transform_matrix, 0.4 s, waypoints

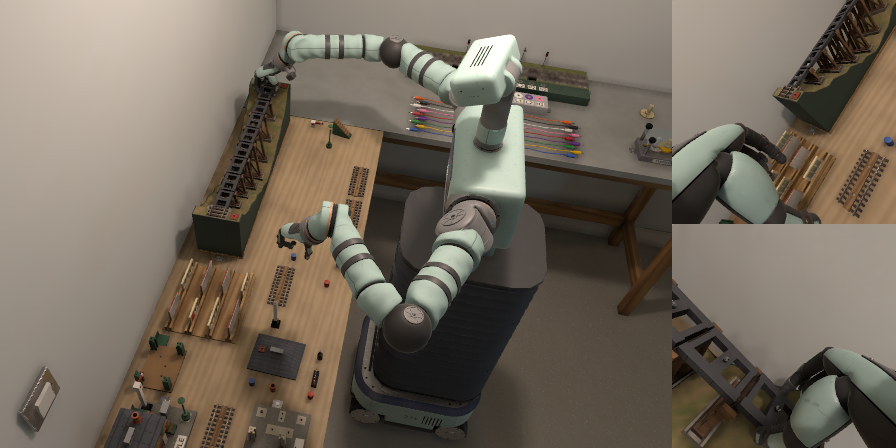R 664 -380 164, 0 1 -100, 100 1 0, 23, tips 12 14 105, 12 61 105, 5 38 53. L 428 261 232, 0 0 -100, -97 26 0, 39, tips 13 -4 104, 13 -74 105, 5 -36 62. Base. Camera 248 1134 1394, 6 -64 -76, -98 -18 7
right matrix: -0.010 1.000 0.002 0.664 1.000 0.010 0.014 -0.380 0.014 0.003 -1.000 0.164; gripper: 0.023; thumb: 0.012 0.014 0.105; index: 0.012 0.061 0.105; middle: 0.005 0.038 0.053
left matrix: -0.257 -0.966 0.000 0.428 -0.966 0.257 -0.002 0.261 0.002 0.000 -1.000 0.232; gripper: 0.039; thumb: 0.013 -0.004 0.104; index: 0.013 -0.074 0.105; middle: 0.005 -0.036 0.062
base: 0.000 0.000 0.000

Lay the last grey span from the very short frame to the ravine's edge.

right matrix: -0.010 1.000 0.003 0.664 1.000 0.010 0.013 -0.379 0.013 0.003 -1.000 0.162; gripper: 0.022; thumb: 0.012 0.012 0.105
left matrix: -0.257 -0.966 0.000 0.428 -0.966 0.257 -0.003 0.261 0.003 0.000 -1.000 0.232; thumb: 0.013 -0.003 0.104
